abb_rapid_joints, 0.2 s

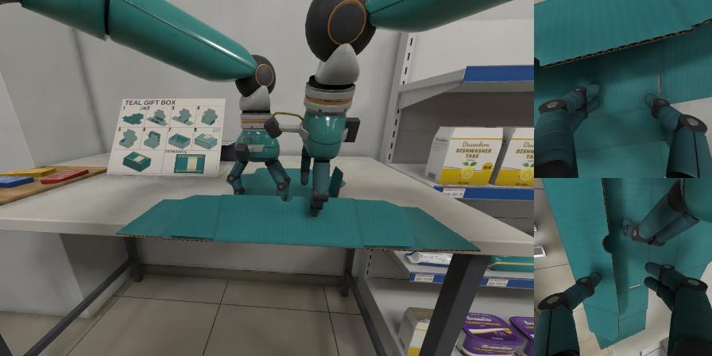R joints 112 46 -91 105 74 -71 89, 526 -42 63, 35 1 -94, 94 -1 35, 60, tips 0 -39 145, 12 38 147, -12 38 147. L joints 110 37 -96 70 102 -71 -50, 578 62 19, 1 -1 -100, 26 97 -1, 61, tips 0 39 146, 12 -38 146, -12 -40 147. Torso joints 431. Base. Head 5 18. Camera 194 8 191, 95 9 -30, 9 -100 0
T_ROB_R: MoveAbsJ [112.1,45.8,-91.2,104.9,74.1,-70.9,88.9], vmax, fine, tool0;
T_ROB_R: g_MoveTo 60.3;
T_ROB_R: Set_thumb [0.0,-39.3,145.1];
T_ROB_R: Set_index [11.5,38.2,146.7];
T_ROB_R: Set_middle [-11.5,38.0,146.7];
T_ROB_L: MoveAbsJ [110.3,36.6,-95.8,70.1,102.4,-71.3,-50.4], vmax, fine, tool0;
T_ROB_L: g_MoveTo 61.2;
T_ROB_L: Set_thumb [0.0,39.3,145.5];
T_ROB_L: Set_index [11.5,-37.9,146.4];
T_ROB_L: Set_middle [-11.5,-40.3,146.6];
Set_torso [431.2];
Set_base [0.0,0.0,0.0];
Set_head [5.2,17.7];

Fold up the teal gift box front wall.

T_ROB_R: MoveAbsJ [110.9,44.7,-91.5,101.6,73.6,-69.8,87.0], vmax, fine, tool0;
T_ROB_R: g_MoveTo 47.0;
T_ROB_R: Set_thumb [0.0,-32.1,144.8];
T_ROB_R: Set_middle [-11.5,37.6,146.6];
T_ROB_L: MoveAbsJ [109.8,35.7,-96.4,69.3,102.1,-71.3,-50.8], vmax, fine, tool0;
T_ROB_L: g_MoveTo 63.9;
T_ROB_L: Set_thumb [0.0,39.4,145.4];
T_ROB_L: Set_index [11.5,-40.4,147.6];
T_ROB_L: Set_middle [-11.5,-42.5,146.8];
Set_base [0.1,0.0,0.0];
